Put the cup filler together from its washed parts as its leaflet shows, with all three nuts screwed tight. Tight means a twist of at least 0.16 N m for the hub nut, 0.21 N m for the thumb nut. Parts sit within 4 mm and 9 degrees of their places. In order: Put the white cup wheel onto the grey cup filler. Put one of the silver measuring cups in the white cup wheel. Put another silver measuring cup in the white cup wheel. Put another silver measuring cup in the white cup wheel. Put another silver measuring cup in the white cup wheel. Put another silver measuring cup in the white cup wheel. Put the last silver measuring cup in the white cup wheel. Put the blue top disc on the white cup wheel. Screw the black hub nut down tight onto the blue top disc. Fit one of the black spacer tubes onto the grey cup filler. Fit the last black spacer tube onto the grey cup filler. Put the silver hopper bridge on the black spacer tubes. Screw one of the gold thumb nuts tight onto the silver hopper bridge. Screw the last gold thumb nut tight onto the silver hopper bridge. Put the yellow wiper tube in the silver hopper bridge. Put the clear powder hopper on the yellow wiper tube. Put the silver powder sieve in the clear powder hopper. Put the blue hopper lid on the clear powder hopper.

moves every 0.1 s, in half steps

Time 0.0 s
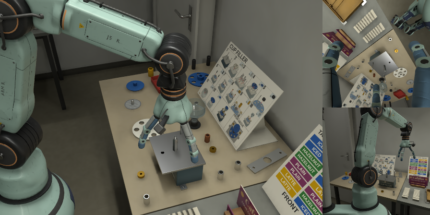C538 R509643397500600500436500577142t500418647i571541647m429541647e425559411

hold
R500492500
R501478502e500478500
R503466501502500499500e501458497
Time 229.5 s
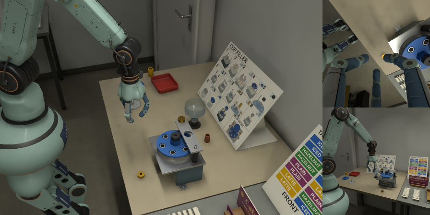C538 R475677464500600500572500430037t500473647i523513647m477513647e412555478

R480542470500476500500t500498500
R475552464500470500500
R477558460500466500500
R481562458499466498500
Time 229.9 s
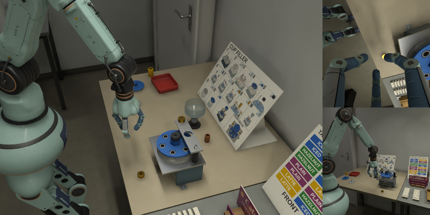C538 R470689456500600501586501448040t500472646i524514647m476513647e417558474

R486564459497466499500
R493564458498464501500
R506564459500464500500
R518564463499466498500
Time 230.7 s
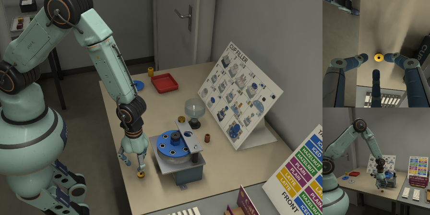C538 R478716441500600500600500498040t500472646i524514647m476513647e439576461

R523538487500482500500
R513530494500492500500
R506516498
R502504499
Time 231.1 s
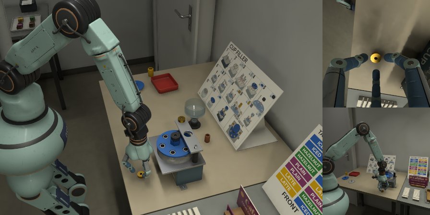C538 R481721440500600500600500504040t500472646i524514647m476513647e444581458

hold
hold
R498514501500492500500
R498526501500484500500
R500528500499488498500
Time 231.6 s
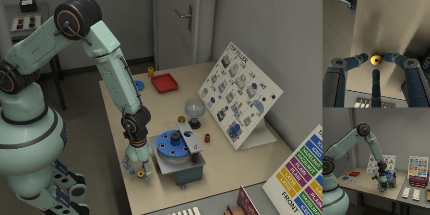C538 R480724440500600500600500509040t500472646i524514647m476513647e445583458

R500520500499494498500
R498512501
hold
hold
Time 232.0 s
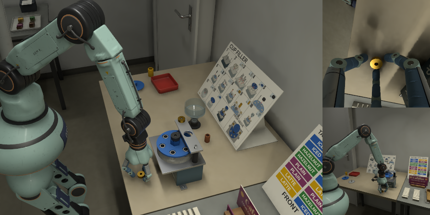C538 R480727440500600500599500512040t500472646i524514647m476513647e446585457

Rt500506500i494497500m506497500
Rt500512500i489494500m511494500
Rt500512500
Rt500502499i496497498m504498498
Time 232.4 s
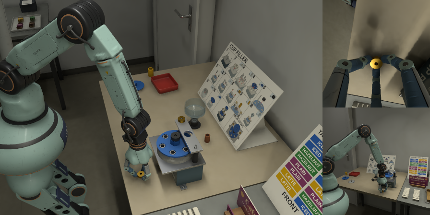C538 R480727440500600500599500512024t500480647i517510648m483510648e446585457

Rt500506496i490494494m510494494
Rt500512493i483490489m517490489
Rt500516492i480489488m519489488
Rt500515493m519490489
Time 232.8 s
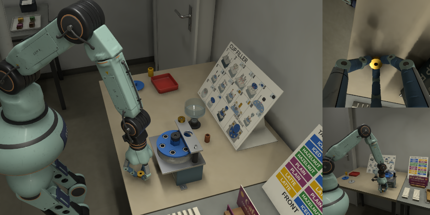C538 R480727440500600500599500512021t500481645i516509646m484509646e446585457

Ri481490489
hold
Rm518489490
R500498500
R500482500500498500500
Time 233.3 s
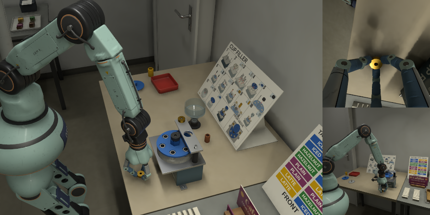C538 R480727440500600500599500512021t500481645i516509646m484509646e446585457

R500462500500494500500
R500440500500484500500
R500424500499472503500
R500412500499466503500
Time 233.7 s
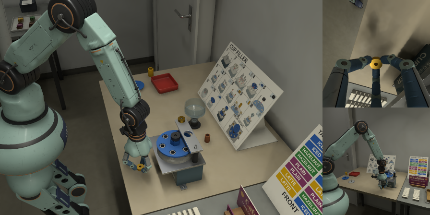C538 R480714440500600500597500524021t500481645i516509646m484509646e440577460

R503406501501464502500
R516408499501464502500
R537412497500462500500
R557430495500464500500
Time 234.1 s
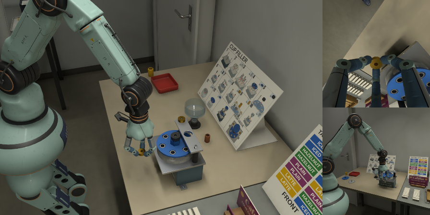C538 R484694439500600500587500550021t500481645i516509646m484509646e430567464

R573444493501464502500
R582454492499464503500
R586458492500464500500
R586460492500464500500
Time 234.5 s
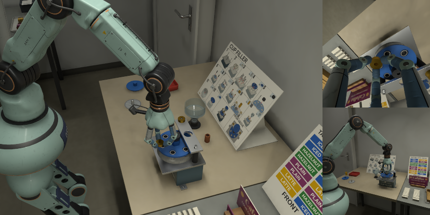C538 R499684438499600500572501569021t500481645i516509646m484509646e435571464

R586460492500462500500
R586462492500462500500
R584468491499464498500
R575486492499468498500
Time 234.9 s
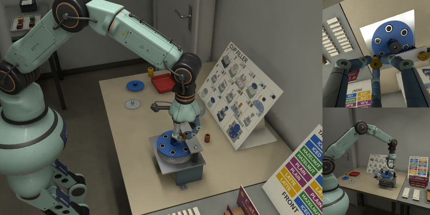C538 R520675436498600499547501588021t500481645i516509646m484509646e444580462

R561506494500474500500
R538522498500484500500
R516528499501494497500
R504518499501498497500
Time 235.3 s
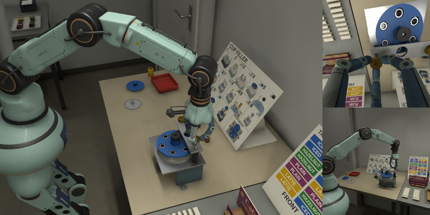C538 R529679436498600499535501594021t500481645i516509646m484509646e451590461

hold
hold
hold
R500510500499500498500
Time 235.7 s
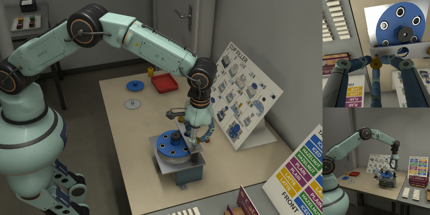C538 R529680435499600499535501594021t500481645i516509646m484509646e451590461

R500520500501500497500
R500518500
R500510500
R500506500
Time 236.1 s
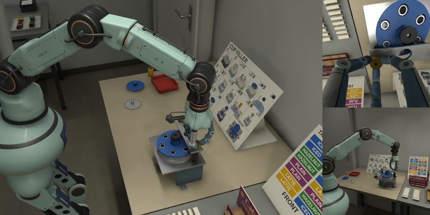C538 R529683436500600500535500594021t500481645i516509646m484509646e451590461

R500506500500492500500
R500504500500454500500
R500502500500412500500i482489489
R500500500500394500500
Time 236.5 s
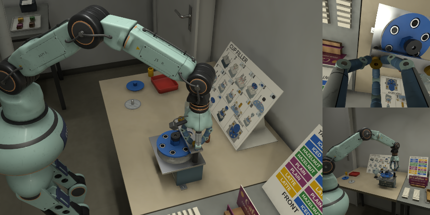C538 R529684436500600500491500600021t500481645i516509646m484509646e451591461

R500500500500398500500
R500506500500436500500
R500510500499484498500
R500508500499540498500
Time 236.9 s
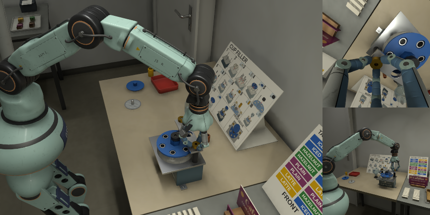C538 R529685436501600499460501592021t500481645i517509646m484509646e452591461

R502504499500586500500
R501504497500606500500
R499504498500608500500
R500502500500610500500
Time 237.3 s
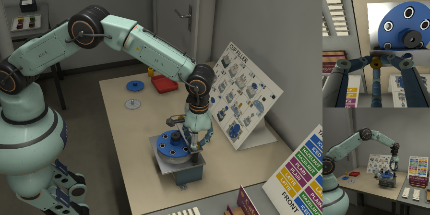C538 R529685436500600499535501594021t500481645i517509646m485510646e452591461

R500502500502608499500
R499504498502608499500
R499502498500610500500i480491490m517488490
R500502500501610502500
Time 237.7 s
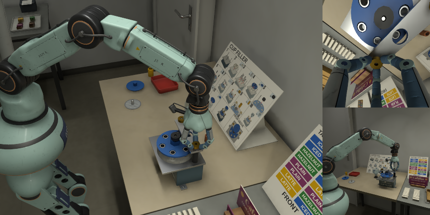C538 R529685436500600499592500539021t500481645i517509646m485509646e451591461

R500502500500610500500
R500502500500610500500
R500502500502608499500
R500502500502606499500
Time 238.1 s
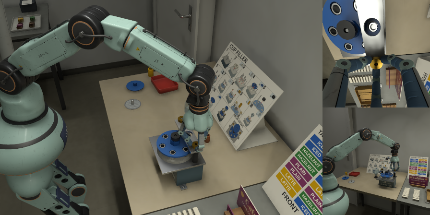C538 R529685435500600500591500459021t500481645i516509646m484509646e452591461

R500502500500608500500
R500502500500608500500
R500502500500608500500
R500502500500608500500
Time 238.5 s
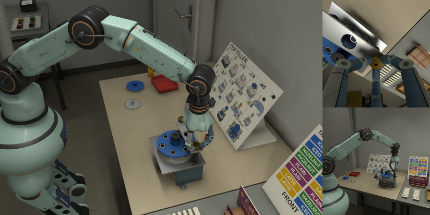C538 R529685435500600500533500405021t500481645i516509646m484509646e452591460

R502502499499610498500
R502502499499608498500
R500502500502608499500
R502502499502606499500
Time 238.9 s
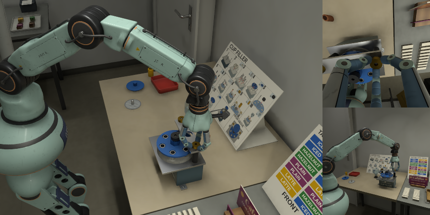C538 R529685435500600500454500411021t500481645i516509646m484509646e452591460

R502502499500608500500
R500502500500610500500
R500502500500610500500
R502502499500610500500
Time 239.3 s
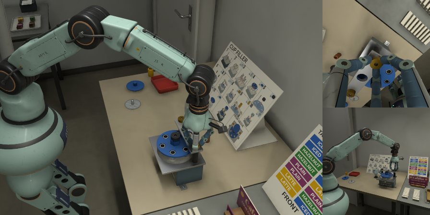C538 R529685436500600500404500474021t500481645i516509646m484509646e452591460

R502502499500600500500
R502502499499562498500
R502502499499522498500
hold
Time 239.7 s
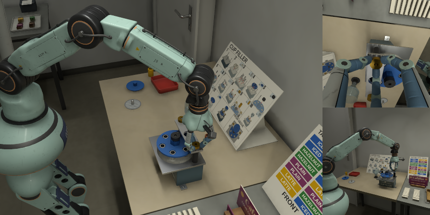C538 R529685436501600499401501511021t500481645i516510646m484509646e451591461

hold
Rt500511495i486492493m514491492
Rt500504499i495497498m505497498
Rt500499500i501500500m499500500
Rt500497500i503501500m498501500
Rt500495500i504502500m497502500
hold
Rt500499500m498501500
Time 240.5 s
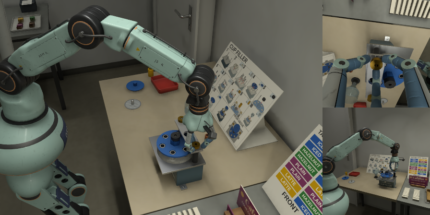C538 R529685435501600499401501511030t500476646i520512646m480511646e452591460

Rt500499500i502501500m498501500
Ri502501500m498501500
Rt500498501
Rm499501500
Ri501500500
hold
Rt500499500i502501500m499501500
R500498500501500502500
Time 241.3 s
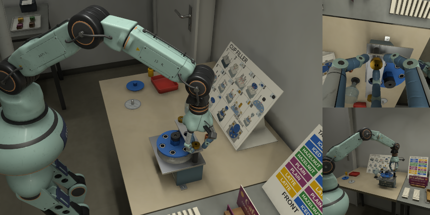C538 R529685435500600499401501511037t500474647i523513646m477513647e452591460

R500498500501492502500t500499500
R500500500500454500500t500499500
R501500502500412500500
R501498502500394500500
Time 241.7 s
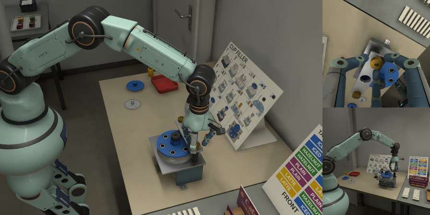C538 R529685436500600500406500467039t500473647i524514647m477514647e452591460

R500500500500390500500
R500500500500388500500
R500500500500388500500
R500500500500390500500
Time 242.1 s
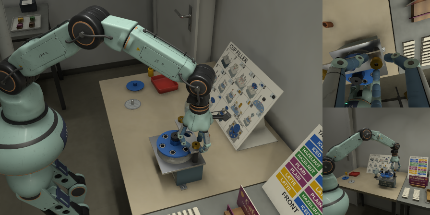C538 R529685436500600500462500408039t500473647i524514647m477514647e452591461

R500500500500392500500
R500500500500390500500
R500500500500390500500
R499500498500388500500
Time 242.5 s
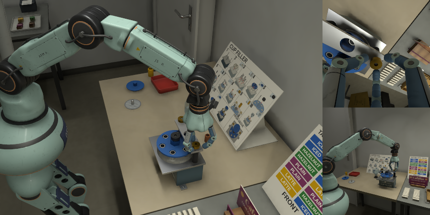C538 R529685436500600500533500405039t500473647i524514647m477514647e452591461

R499500498500388500500
R500500500500388500500
R500500500500390500500
R500500500500388500500
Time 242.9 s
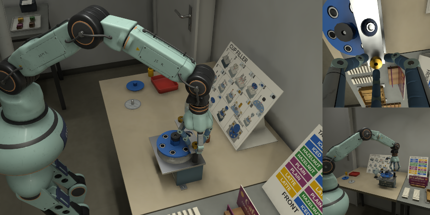C538 R529685435501600500596499471039t500473647i524514647m477514647e451591460

R500500500498390501500
R500500500498388501500
R501500502500390500500
R500500500500390500500
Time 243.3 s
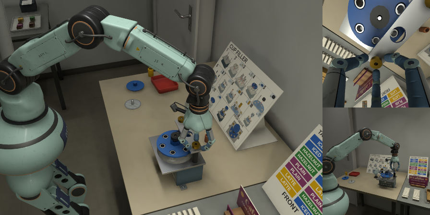C538 R529685436500600500586500551039t500473647i524514647m477514647e452591460

R500500500500388500500
R500500500500388500500
R500500500498390501500
R500500500498388501500
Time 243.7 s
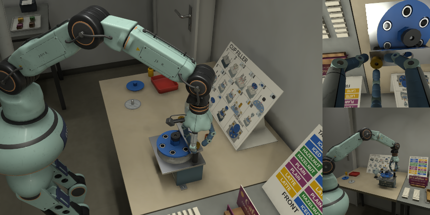C538 R529685436500600500519500598039t500473647i524514647m477514647e452591460

R500500500500388500500
R500500500500388500500
R500500500500390500500t500506500i495497500m505497500
R500500500500388500500t500512500i490494500m510494500
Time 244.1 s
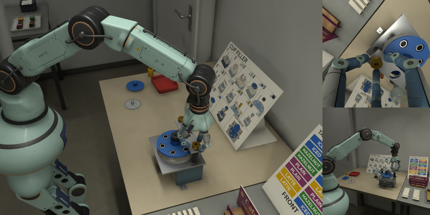C538 R529685436500600500439500579034t500476647i522513647m479512647e452591460

R500500500500396500500i490494500
R500500500500436500500t500504498i495497498m506497498
Rt500509495i489493493m512493493
Rt500515492i482489489m520490488
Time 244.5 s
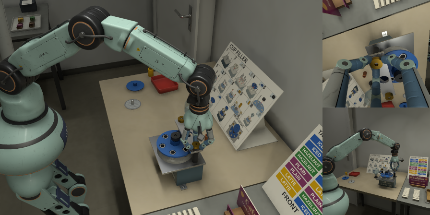C538 R529685436500600500414500550022t500481646i517510646m483509646e452591460

Rt500516492i482489489m520490488
R500500500499508498500t500515493
R500500500500546500500
R500498500500588500500m519489489
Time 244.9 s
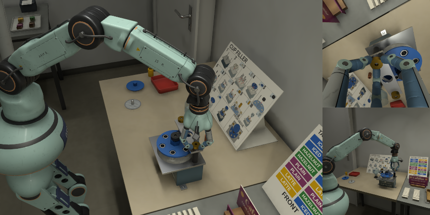C538 R529685436500600500428500569021t500482646i517509646m484510646e452591460

R500498500500608500500m518489489
R500498500500610500500
R500498500500612500500
R500498500500610500500
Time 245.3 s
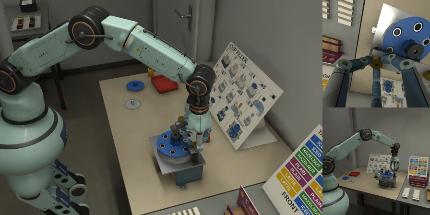C538 R529685435500600500503500600021t500482646i517509646m484510646e452591460

R500498500500610500500
R500498500500610500500
R500498500500612500500
R500498500500612500500
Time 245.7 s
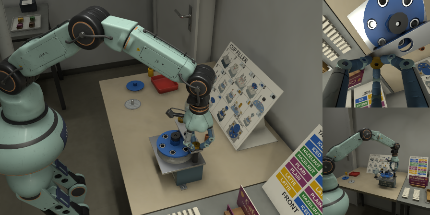C538 R529685435500600500576501564021t500482646i517509646m484510646e452591460

R501498502502612499500i481491489m517488489
R501498502502610499500
R500498500500612500500
R502498499500612500500
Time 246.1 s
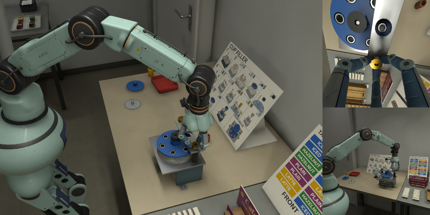C538 R529685435500600500599500486021t500481646i517509646m484509646e452591460

R503498501500612500500
R502498499500610500500
R502498499499610498500
R502498499499612498500
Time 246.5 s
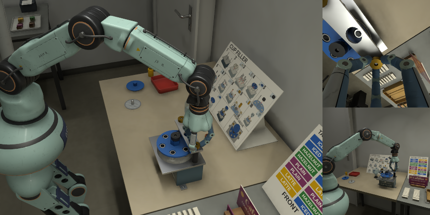C538 R529685436500600500556500417021t500481646i516509645m484509646e452591460

R502498499500610500500
R502498499500612500500
R502498499499612498500
R502498499499610498500
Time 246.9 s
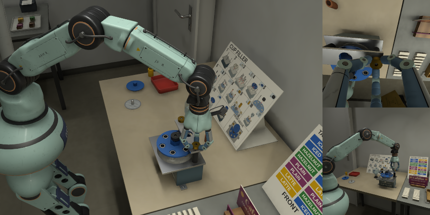C538 R529685436500600500476500403021t500481646i516509645m483509646e452591460

R502498499500610500500
R502498499500612500500t500515492i483490490m519489489
R500498500500612500500
R500496500499612498500t500511494i487492493m515492492
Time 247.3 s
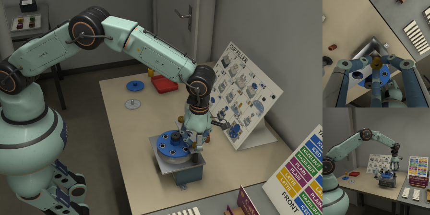C538 R529685436500600500412500453021t500482646i516509645m483509646e452591460

R502496499499610498500t500504499i495497498m505497498
R500498500500602500500t500499500i500501500m499500500
R500498500500566500500t500496501i502501500m497500500
R500498500500524500500t500495500i503502500m496501500
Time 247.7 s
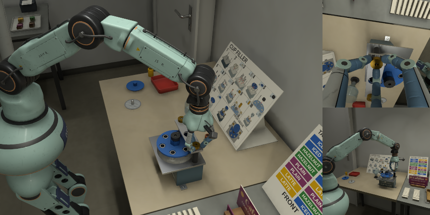C538 R529685436500600500401500511027t500479646i519511646m481511647e452591460

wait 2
Rt500498500i501501500m498501500
Ri502501500m499501500
R500502500m499501500
Rt500499500m499501500
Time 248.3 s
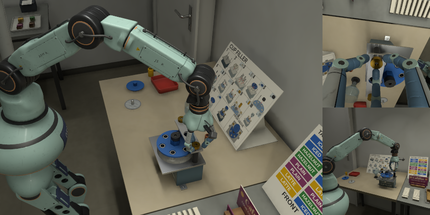C538 R529685436500600500401500511034t500475646i521513646m478512646e452591460

hold
hold
R500502500
R500502500500492500500
R500502500500454500500
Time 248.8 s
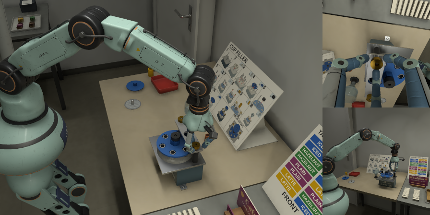C538 R529685436500600500400500509036t500474646i522513646m477513647e452591460

R500500500500412500500
R499500498500392500500
R499500498500388500500
R500500500500390500500
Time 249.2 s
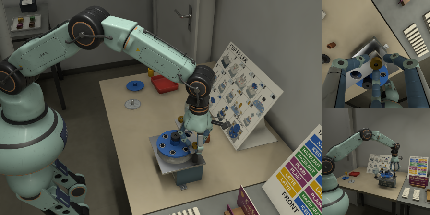C538 R529685435500600500427500431036t500474646i522513646m477513647e452591460

R501500502500390500500
R500500500500390500500
R500500500500390500500
R500500500500390500500
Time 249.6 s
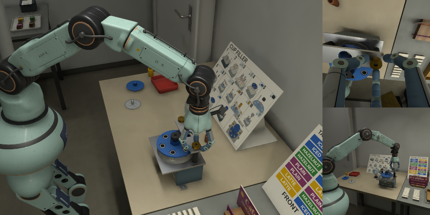C538 R529685436500600500502500400036t500474646i522513646m477513647e452591460

R500500500500390500500
R500500500500388500500
R502500499500388500500
R500500500500390500500
